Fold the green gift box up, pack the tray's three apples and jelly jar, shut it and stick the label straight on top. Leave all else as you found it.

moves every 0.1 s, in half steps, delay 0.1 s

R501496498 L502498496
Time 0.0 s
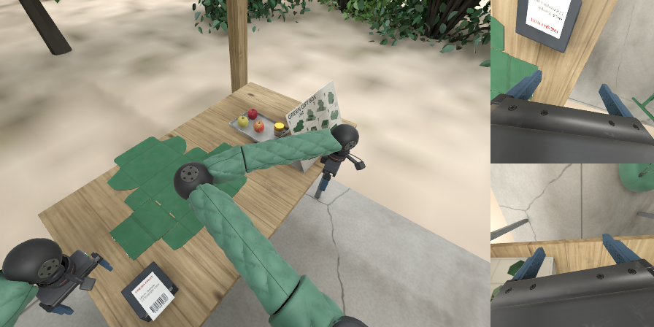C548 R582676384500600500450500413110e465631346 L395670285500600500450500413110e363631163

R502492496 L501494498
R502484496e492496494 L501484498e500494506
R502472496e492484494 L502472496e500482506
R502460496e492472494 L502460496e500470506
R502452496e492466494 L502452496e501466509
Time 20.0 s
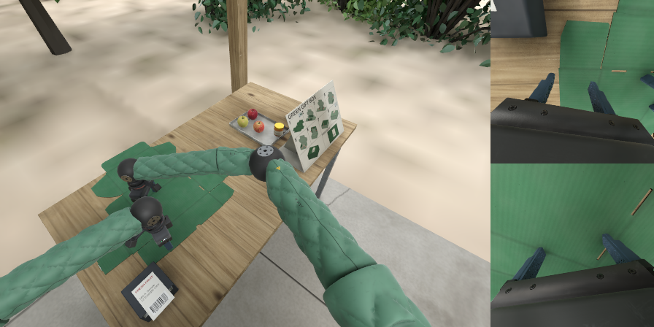C548 R396709378500600500492500400109e521630363 L428699331497600504440496580065e349628233

hold
hold
L503498499
hold
L502498501
hold
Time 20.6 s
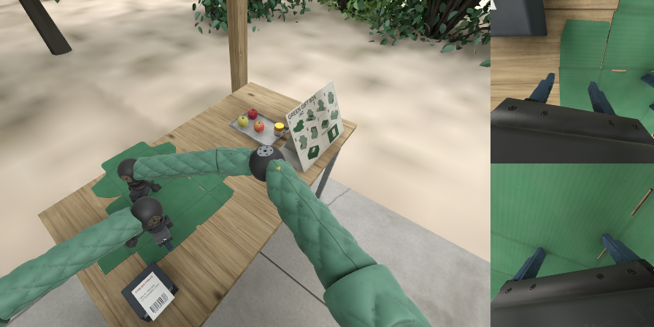C548 R396709378500600500492500400109e521631363 L428699331497600504440496580065e349628233

hold
R501508498
R499510497500502500500
R494510491500504500500e478508490
R487510487500508500500
R478510480500512500500
R471510475500516500500
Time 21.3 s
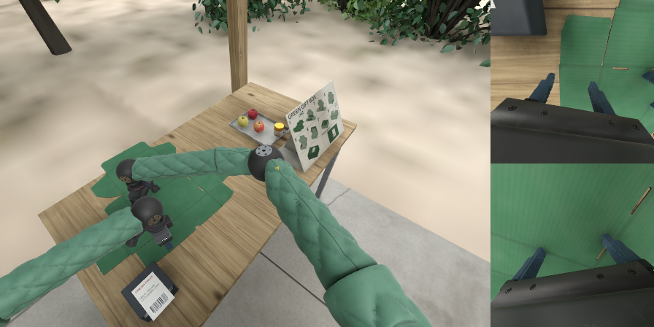C548 R395709377500600500489500401110e519630363 L428699332497600504440495580065e349628234

R470510472500518500500
R470510472500518500500
R475510476500514500500
R481510482500510500500
R489510488500506500500
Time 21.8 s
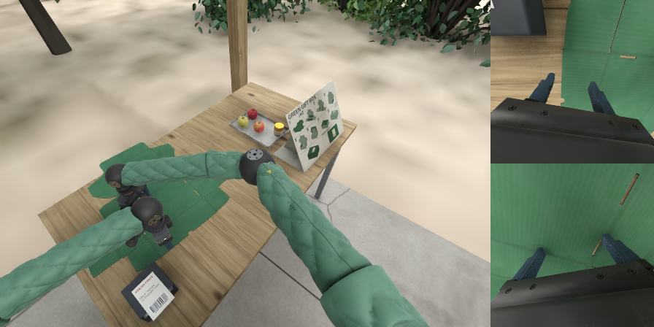C548 R388709371500600500475500403109e512631360 L428699332497600504440496580065e349628234

hold
hold
hold
R501512498 L503510499500496500500
R501514498 L502524501500490500500
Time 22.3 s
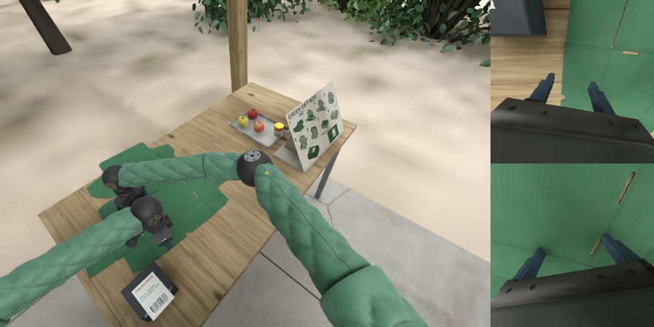C548 R386709370500600500473500404110e511631359 L428699332497600504440495580065e349628234

L501538503500484500500
R501516498 L501542503500482500500
R501518498 L499536502500488500500e507518507
L495522504e505512506
L493510507
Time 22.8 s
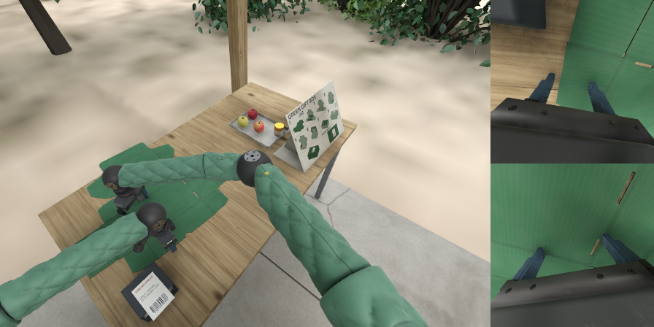C548 R386709370500600500473500404110e510631359 L428709332497600503431496572065e350634234

L492502509
L489502512
L490500510
hold
hold
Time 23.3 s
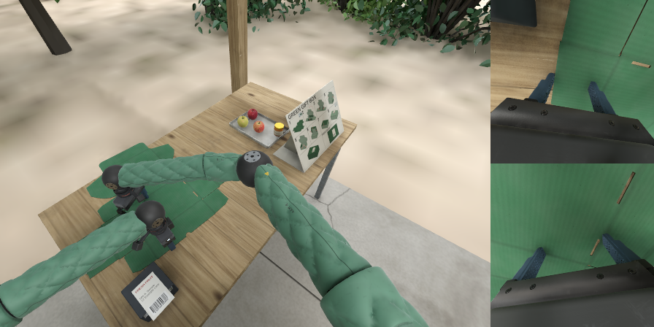C548 R386709370500600500473500404109e510632359 L426709334497600503431496572065e351634235

L495492504
L495484504
L494472505
L493464507
L492460509
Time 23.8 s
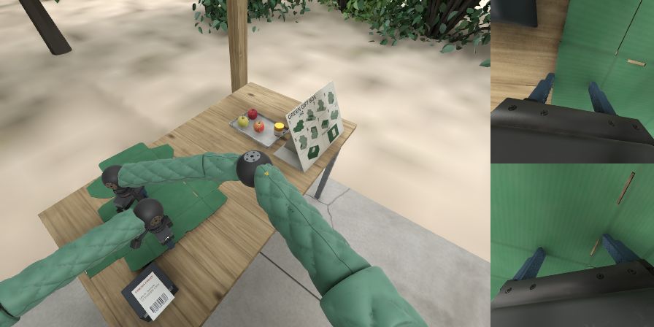C548 R386709370500600500473500404109e510632359 L426707335498600502431497572066e351633235

L489462512
L488464514
L485464514
L488472514e501484506
L495480507
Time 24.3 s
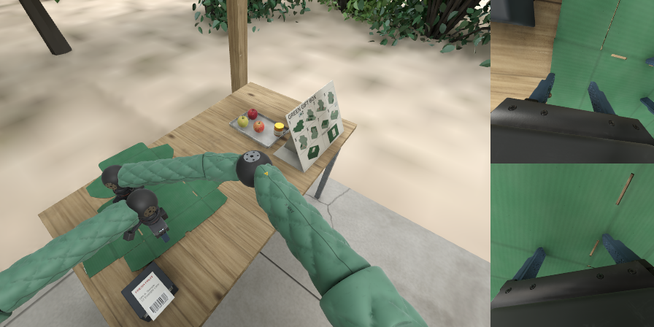C548 R386709370500600500473500404109e510632359 L422697338497600503431496572065e350629235

L505494496502500501500
L515510486503500502500
L522520479507500507500
L524526475513500513500
L522530479520500521500
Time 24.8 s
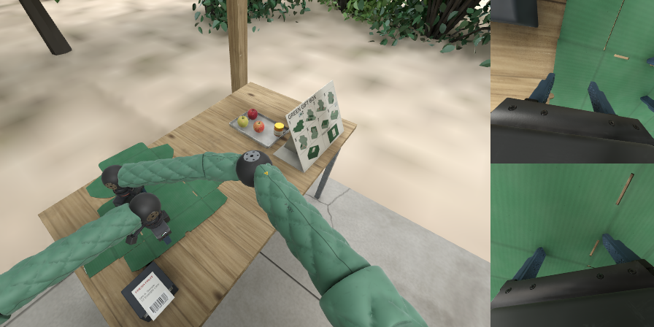C548 R386709370500600500473500404109e510631359 L425699335493600507431490572065e350628235

L516528484526500525500
L511520491526500523500
L506514495521500519500
L504504498
L504496498502500504500
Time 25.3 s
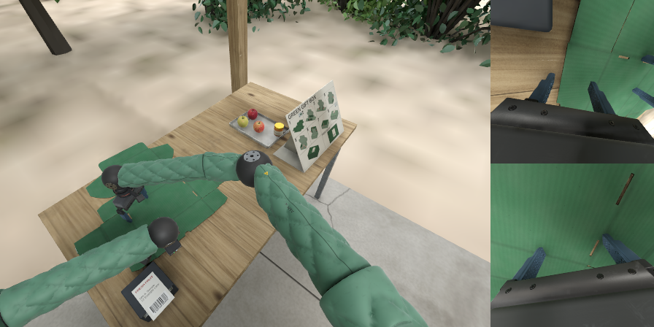C548 R386709370500600500473500404109e510631359 L428706332475593527435463567065e350630235

L500490500502500504500
L497490505505500506500e501490506
L490482510514500512500
L490472515521500522500
L496466517526500525500
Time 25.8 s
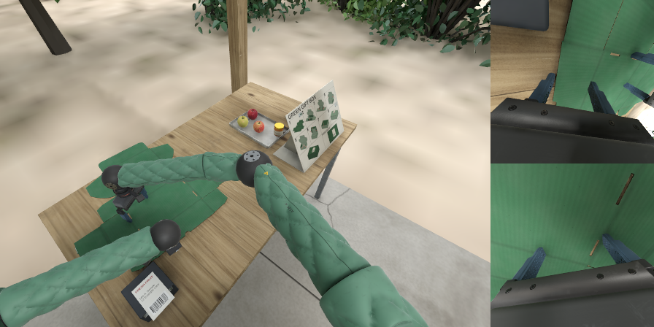C548 R386709370500600500473500404109e510631359 L426703334468588534438453563065e350628236

L504464519526502523500
L505468521521504512500
L505474525516510499500
L502476536518518488500
L500476546521524480500e476508457
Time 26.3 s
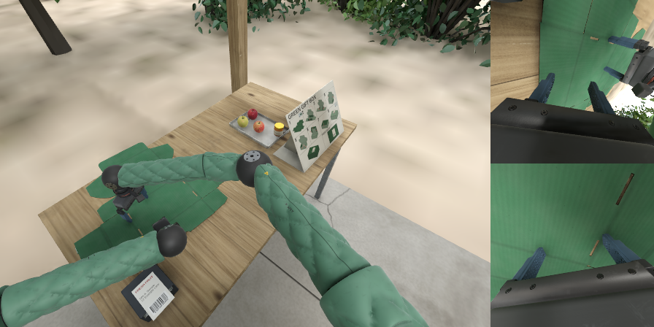C548 R386709370500600500473500404109e510631359 L427695339460576550447436555065e351625237

L497484547520528470500e472514445
L495492543517530465460
L490498532513526467460
L491498520511520474460
L496500509504512481460
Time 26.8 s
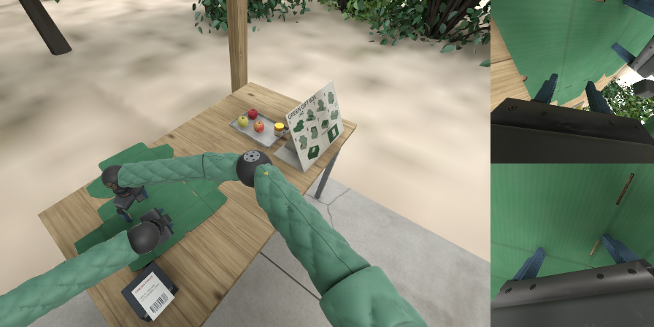C548 R386709370500600500473500404109e510631359 L425692350493573568444441558055e344628224

L502502501495504487467
L507502497487500487500
L508504496482500483500
L506504495481500482500
L507504493482500483500e504486512
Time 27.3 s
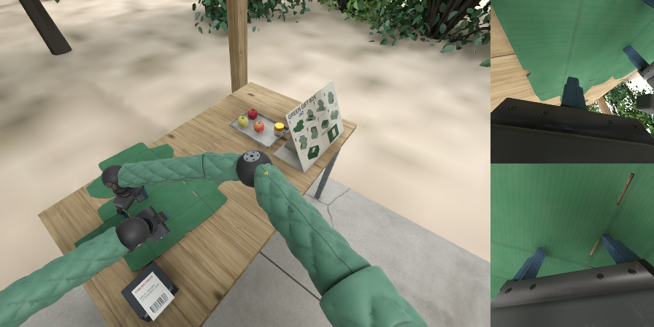C548 R386709370500600500473500404109e510631359 L425693351510578562437456564000e343628220

L508502496486500485500
L505500496490500490500
L505498496493500495500
L504498498
hold
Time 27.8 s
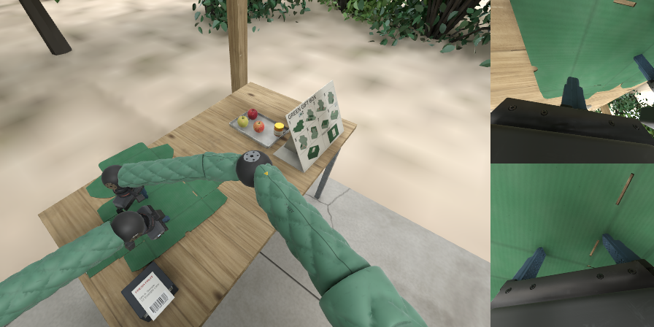C548 R386709370500600500473500404109e510631359 L426694350517582554434469568000e343625221

hold
hold
hold
L503502499
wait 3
R506520499 L503506485487498505540
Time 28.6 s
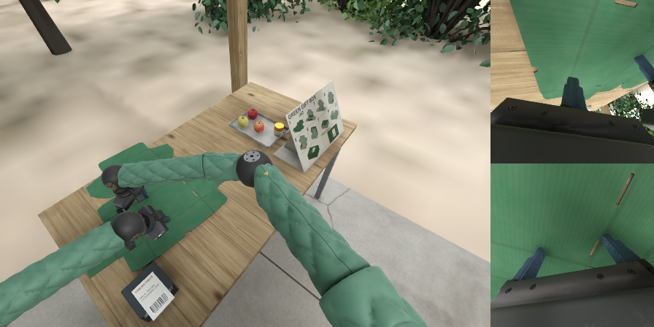C548 R386709370500600500473500404109e510631359 L426694350517582554434469568000e343625221

L505514467472496510540
R506522499 L507520451455492515540
R506524499 L506524441446490519540e529462564
L507530440443490519525e535466570
L505530447450492517500e533480561
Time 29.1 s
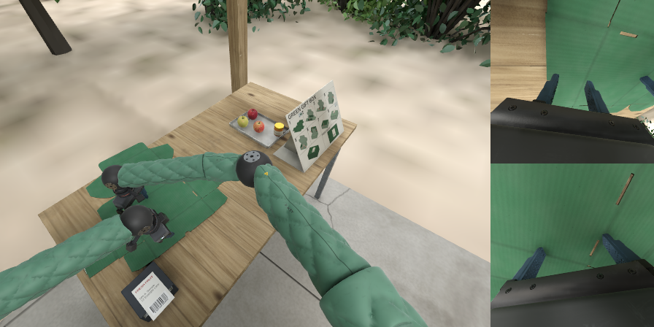C548 R386709370500600500473500404109e510632359 L427699340506596528433483572060e346618230

L502528465468496512500
L499526484487498505500
L499526494
L498522499
L499516502
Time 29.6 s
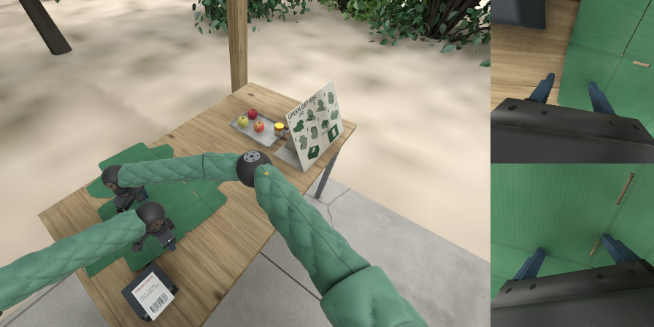C548 R386709370500600500473500404109e510631358 L427707332497600504431495572065e351616238

L501512503
L502508501
L502508501500500500500
hold
hold
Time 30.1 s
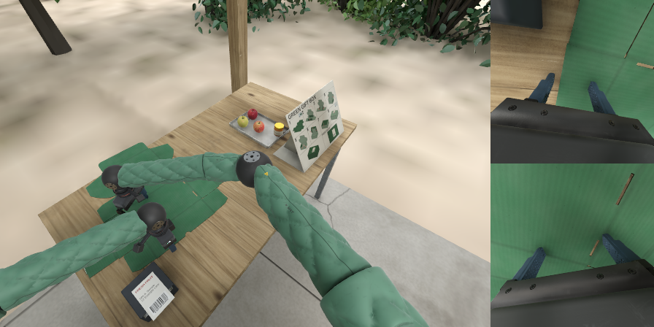C548 R386709370500600500473500404109e510632358 L427709333497600503431496572065e351618239

L497506505
L494506508
L489506512
L488504514
L488504514
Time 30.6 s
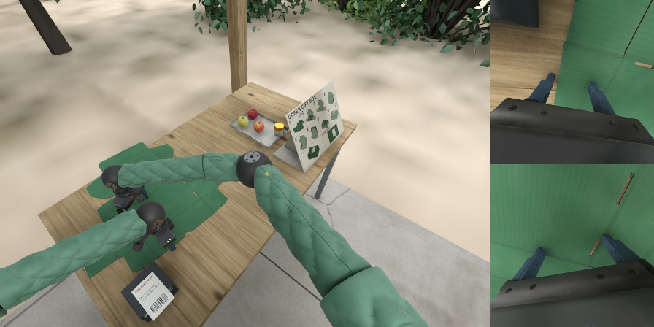C548 R386709370500600500473500404109e510632358 L427709334497600503431496572065e351618239

L489504512
hold
L492502509
L493496507
L492488509
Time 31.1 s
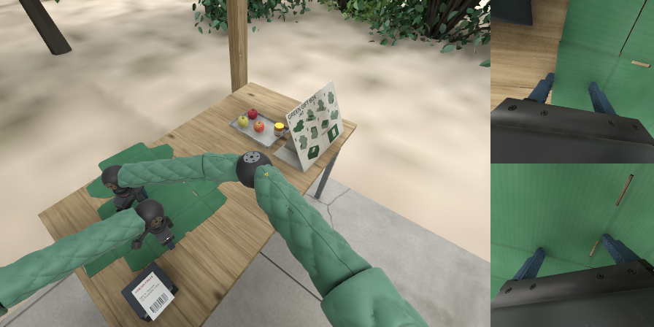C548 R385709370500600500473500404110e510632358 L425709335498600502431497572067e352618239

L492476509
L489466509e502484504
L488464511e502482504
L487464513e502484504
L484464516
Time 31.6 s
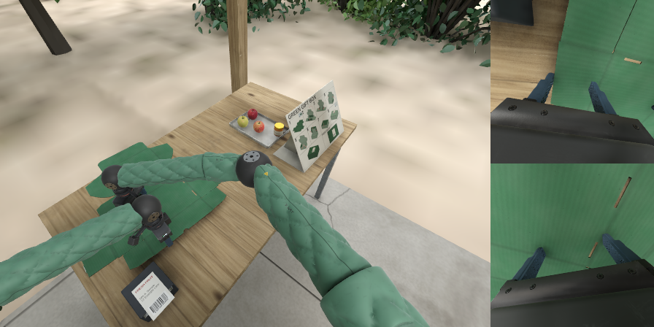C548 R385709370500600500473500404110e510631358 L424704336498600502431497572067e351615239

L481466516
L480470518
L479474520
L479478520
L481484516
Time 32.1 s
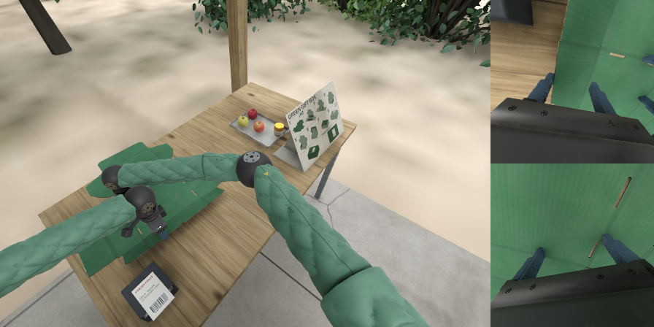C548 R385709370500600500473500404110e510632358 L421695339499600502431498572068e351611238

hold
hold
hold
L489498509507498507500
L485492514512498511500
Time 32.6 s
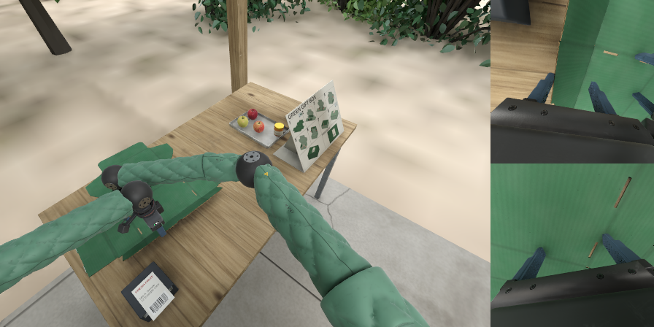C548 R385709370500600500473500404110e510632358 L420693341499600502431498572067e351610238

L485490519521500515500
L486494520530502513500e494494488
R507524497 L489500524535502509500e488502479
L495506525538504504507
L497512529539506503500
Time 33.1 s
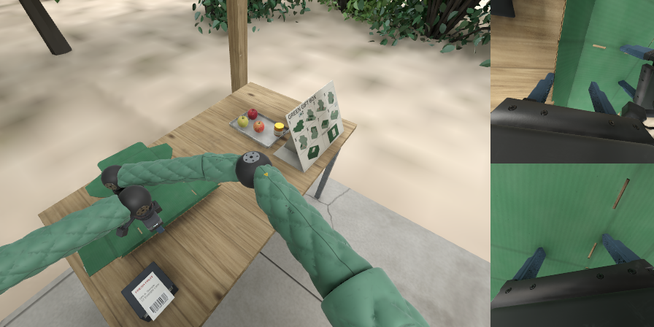C548 R385709370500600500473500404109e509632358 L418689343492598518432482571068e349607235

L498516530542506502500
L499518533542508499500
L501520534543510498500
L509516533538510497500
L515502525533512494460
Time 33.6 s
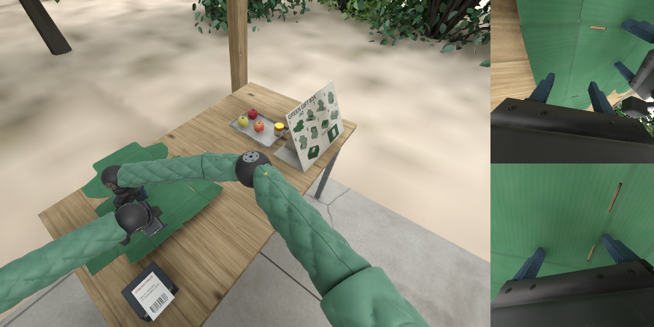C548 R385709370500600500473500404109e509631358 L419692350499586550436461566065e345615227

L516498519529512493460
L514498512521508495460e495526487
L511502505509504494460e502514501
L509502501497502493467e501504503
L508502496493500493500
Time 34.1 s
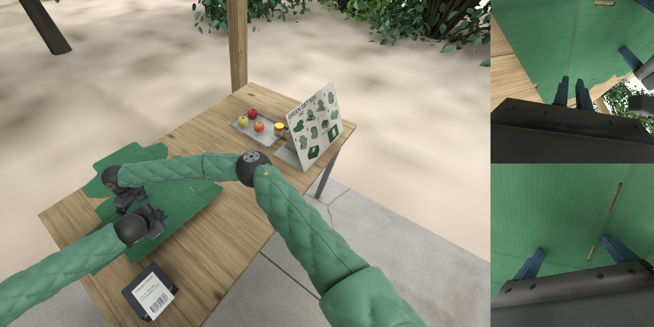C548 R385709370500600500473500404109e510632359 L422693354507576564438453563015e343622222

L510504492490500490500
L511504491488500489500
L510502492488500489500
L509504494491500492500
L506502495493500493500
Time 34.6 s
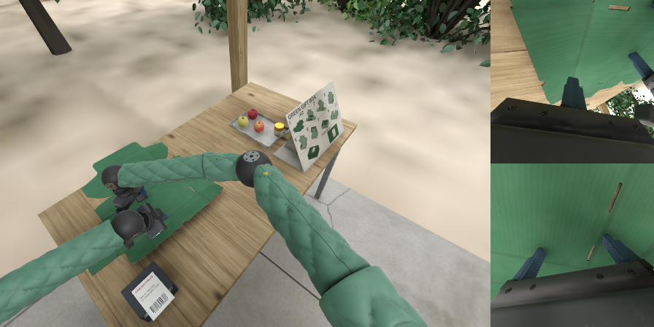C548 R385709370499600500473500404109e510631359 L424694352515581556434466567000e343621222

L505500496
hold
hold
hold
L513500492500496510540
L525498485503490524540
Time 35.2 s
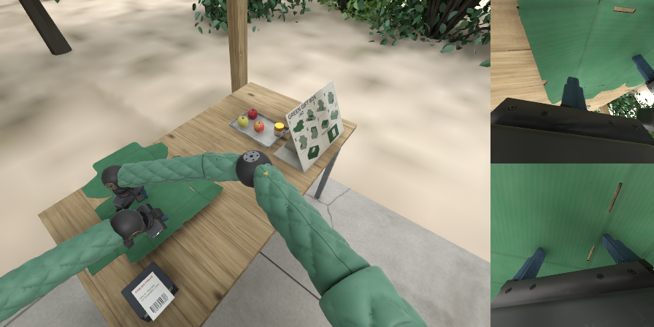C548 R385709370499600500473500404109e510631359 L425694352517582554434469568000e343621222

L535496481504484537540
L539494476505480542540e536486571
L544492472507478546500
L540492474507478546500
L532508478504478544500
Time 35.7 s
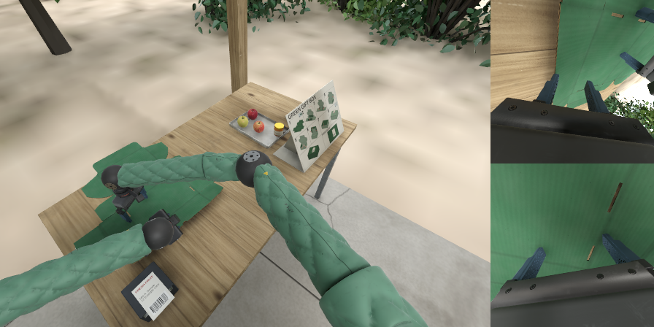C548 R385709370499600500473500404109e510631359 L433693346482580558438445556050e350617236

L519522486504478539500
L511532495505480535500e559514577
Re488516492 L501534503504482529500e550518561
L485522514504488522500
L474510521504494515500
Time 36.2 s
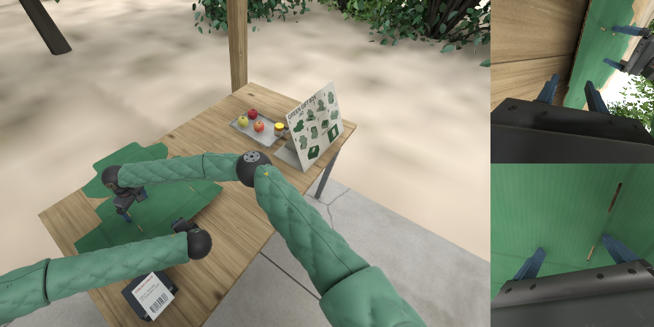C548 R385709370499600500473500404109e510631359 L437700343446564554452424543050e364619256

L467502526505500506500
L467492526504506501500
L471478521504514491500
L479468517503522478500e451480440
Re490522490 L481472516504528469500e442484429
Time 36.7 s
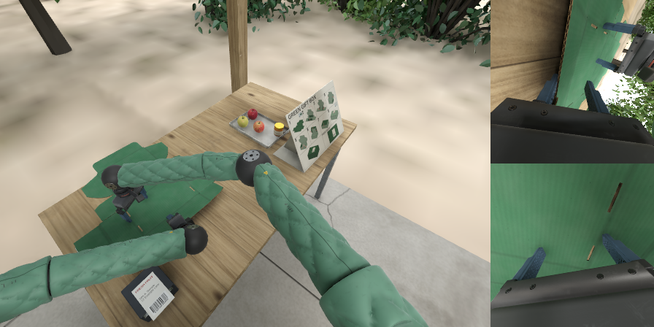C548 R385709370499600500473500404109e510631359 L429699350445560558456420541050e362618254

L481476516505530465500
L484486516504528462500
L486482517503526463460
L490488515503522468460
L492490512502516472460
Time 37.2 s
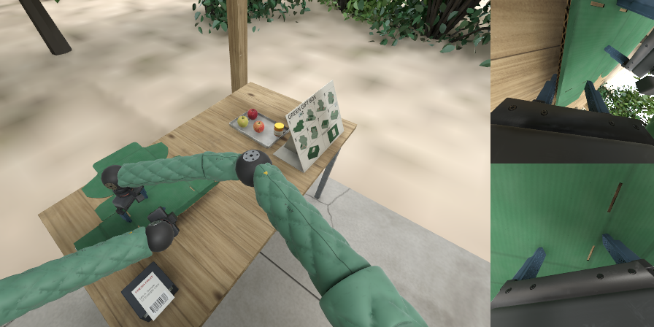C548 R385709370499600500473500404109e510631359 L425695354478569569445433549051e349616234

L497494508499510480460
L501496503495504489479e500490500
L504498501492500490500
L504500501491500489500
L498496503492498490500
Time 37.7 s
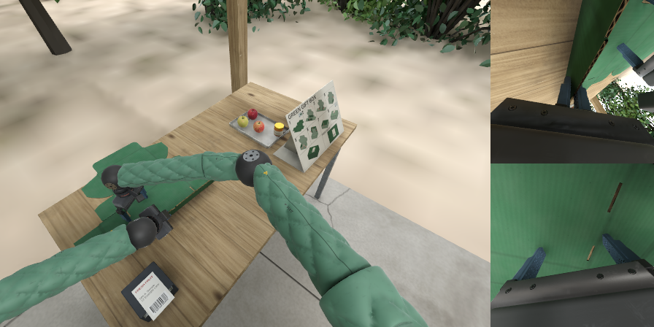C548 R385709370499600500473500404109e510631359 L425695355501574567437448558006e346615228

L496494502494498491500
L499496502495500494500
L500498500496500495500
hold
L501498498
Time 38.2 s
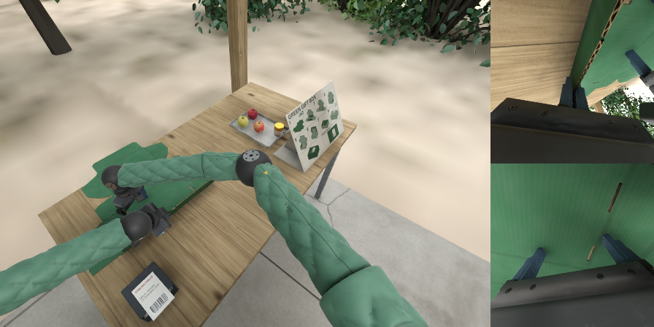C548 R385709370500600500473500404109e510631359 L425695355508579561433459562003e345612228

hold
hold
R509496497
R511464498
R516422509494504501500 L503498499
R527396521488508504470e520468514
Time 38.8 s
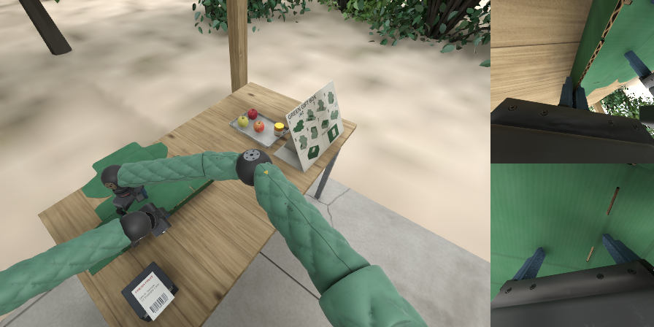C548 R386708369500600500473500404110e511630359 L425695355508579561433459562003e345612228

R552418541475514505500e544488518
R571450559463518508500e559520521 L504498498497500498500
R582480568457520509500e564542517 L499498502488500489500e505486511
R584494572454522510500e560548512 L493498503480500479500
R579496569457522509500 L491494496472504471500e498522496
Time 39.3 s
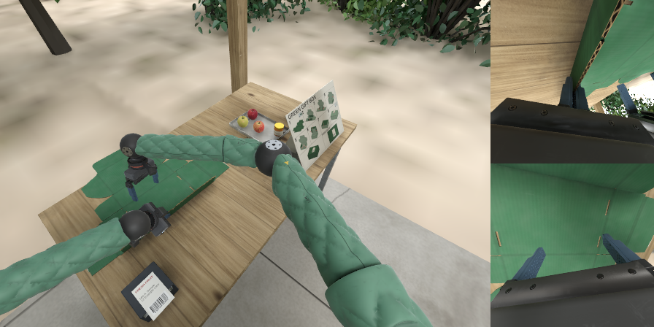C548 R400690382493596474461474412104e528628366 L425695355510580559432463563003e345611228

R577496568457522509500 L490494483465508466500e492576483
R578494570457524509500 L490498472461512461500e496584485
R579494572457522509500 L495500465460514460500
R583492574454522510500 L499504458457516461500
R579494572456522511500 L501506460457516463500
